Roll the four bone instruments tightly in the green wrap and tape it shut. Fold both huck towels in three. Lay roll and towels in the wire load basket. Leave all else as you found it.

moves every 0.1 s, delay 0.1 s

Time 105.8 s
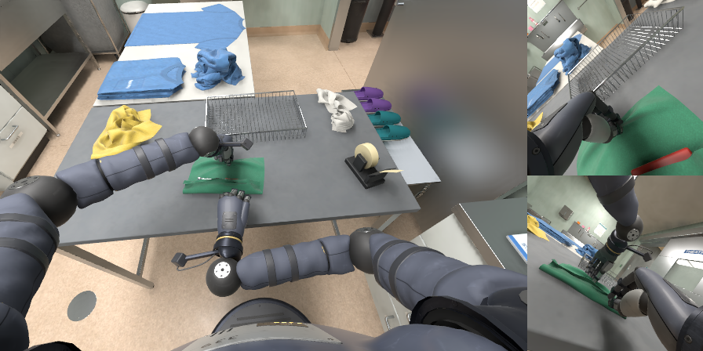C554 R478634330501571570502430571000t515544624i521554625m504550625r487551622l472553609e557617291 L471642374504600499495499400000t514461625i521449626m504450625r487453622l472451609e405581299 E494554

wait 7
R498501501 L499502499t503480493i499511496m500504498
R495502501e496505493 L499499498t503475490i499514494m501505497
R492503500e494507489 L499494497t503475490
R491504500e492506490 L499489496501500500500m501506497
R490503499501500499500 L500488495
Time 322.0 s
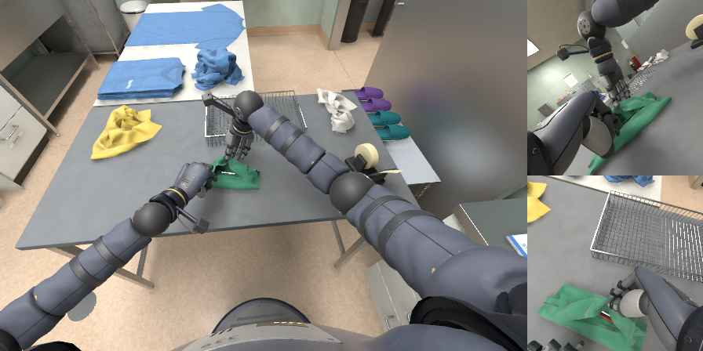C554 R472633371464584461506544589000t515540625i522552626m504549626r487547622l472549609e546595312 L465634349521582553470557423000t521456580i518452625m506456574r490460566l478461560e395613246 E494554

R501501501498500501500 L512503508501497500500e515510506
L506502504
hold
hold
hold
hold
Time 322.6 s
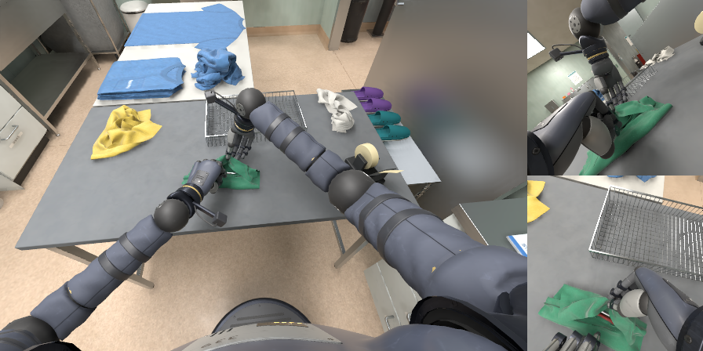C554 R472633371463583459506547588000t515540625i522552626m504549626r487547622l472549609e546595313 L469635352519582554473557422000t521456580i518452625m506456574r490460566l478461560e399615248 E494554

L500500501
L500501502
L501502503
L502502504
L502502504
L501502504
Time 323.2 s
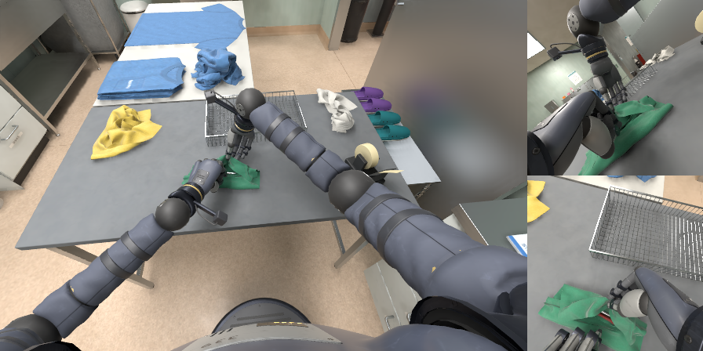C554 R472633371463583459506547588000t515540625i522552626m504549626r487547622l472549609e546595313 L470636354519582554473557423000t521456580i518452625m506456574r490460566l478461560e400616250 E494554

L501503504
L501503504
L501503504
L501503503
L501503502
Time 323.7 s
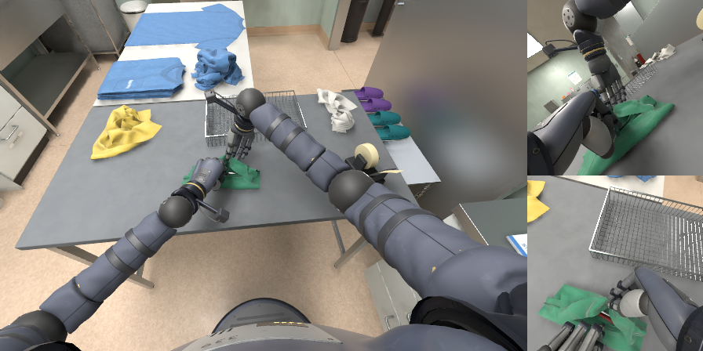C554 R472633371463583459506547588000t515540625i522552626m504549626r487547622l472549609e546595313 L470637356519582554473557422000t521456580i518452625m506456574r490460566l478461560e401616251 E494554

L501503501
L500503501
hold
L500501500
hold
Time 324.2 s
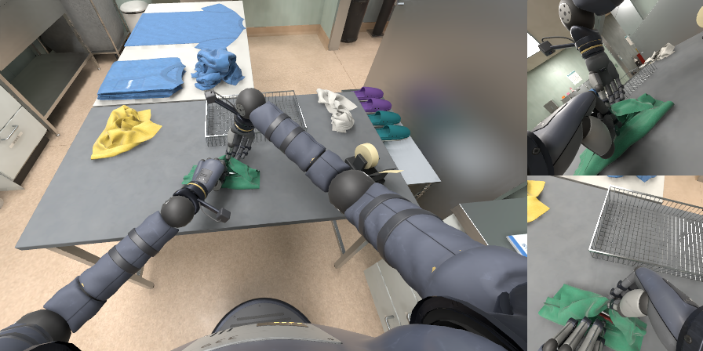C554 R472633371463583459506547588000t515540625i522552626m504549626r487547622l472549609e546595313 L470639356519582554473557423000t521456580i518452625m506456574r490460566l478461560e402617251 E494554

hold
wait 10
L500500501
L500500503
L501500504
L501500504
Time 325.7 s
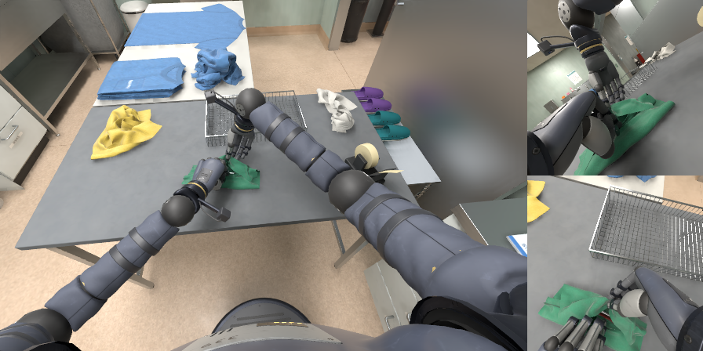C554 R472633371463583459506547588000t515540625i522552626m504549626r487547622l472549609e546595313 L470639358519582554473557423000t521456580i518452625m506456574r490460566l478461560e402617252 E494554

L501500504
L500501504
L500501503
L501500504
L501500504
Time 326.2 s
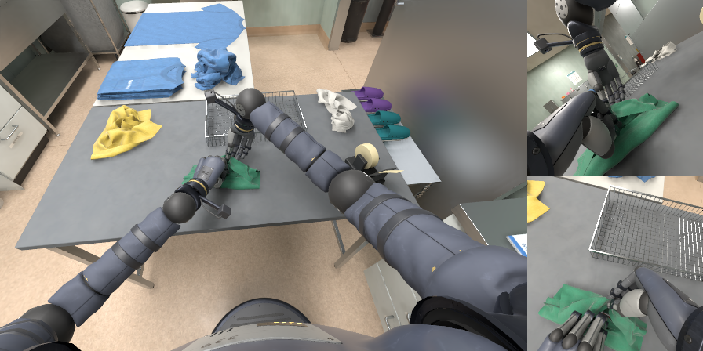C554 R472633371463583459506547588000t515540625i522552626m504549626r487547622l472549609e546595313 L471639359519582554473557422000t521456580i518452625m506456574r490460566l478461560e403616253 E494554

L501501504
L500501503
L500500502
L500500502
hold
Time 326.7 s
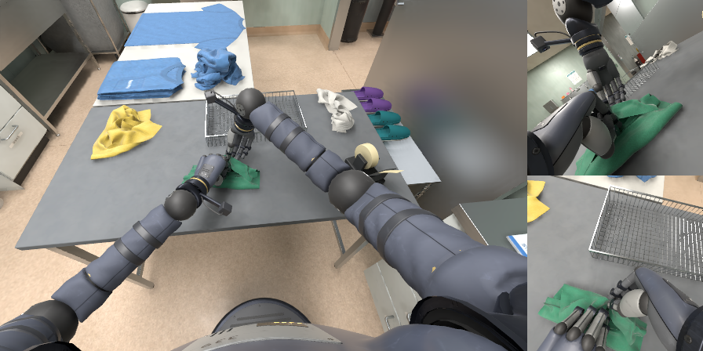C554 R472633371463583459506547588000t515540625i522552626m504549626r487547622l472549609e546595313 L471640361519582554473557423000t521456580i518452625m506456574r490460566l478461560e404616255 E494554

hold
L500501500
hold
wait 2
L500497499
L500495498500499500500
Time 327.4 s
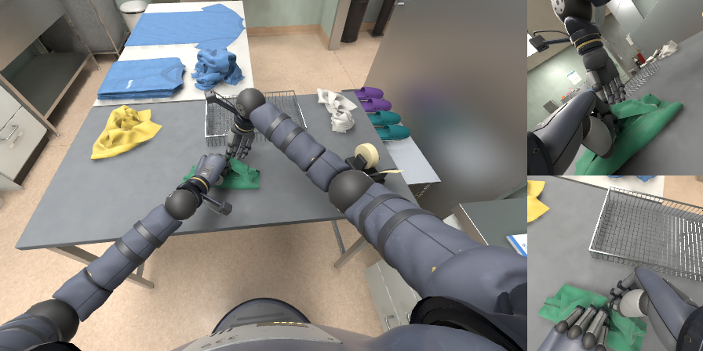C554 R472633371463583459506547588000t515540625i522552626m504549626r487547622l472549609e546595313 L471640362519582554473557423000t521456580i518452625m506456574r490460566l478461560e404617255 E494554

L499493496
L499493493
L498495491
L498496490
L498497490
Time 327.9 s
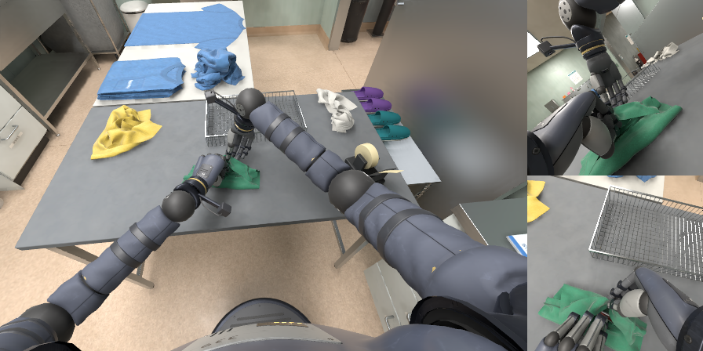C554 R472633371463583459506547588000t515540625i522552626m504549626r487547622l472549609e546595313 L470637358518582554474557422000t521456580i518452625m506456574r490460566l478461560e402616252 E494554

L498497490
L498498491
L498497492
L499498493
L499498495
